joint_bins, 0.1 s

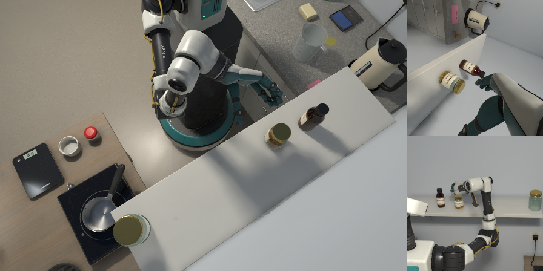R joints 67 24 105 -122 106 94, 514 -166 155, 91 -8 -41, -1 98 -21, 96, tips 15 -12 123, 21 106 124, 4 106 125, -13 107 122, -28 104 102. Torso joints 434. Camera 661 -453 817, -23 19 -95, 54 84 4

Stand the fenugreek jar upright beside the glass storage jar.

129 121 120 123 129 136 255 128 128 128 128 128 128 128 128 128 128 128 128 128 128 128 128
